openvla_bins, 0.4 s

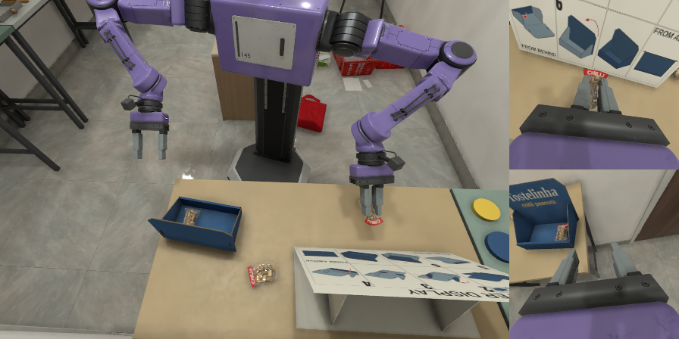R -306 -42 745, -2 100 8, -100 -3 5, 60. L 307 107 667, 7 99 12, -100 7 -1, 18. Base. Camera 715, -3 -56 -83

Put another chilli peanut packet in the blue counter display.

128 128 128 128 128 128 164 121 127 127 128 128 129 48 128 128 128
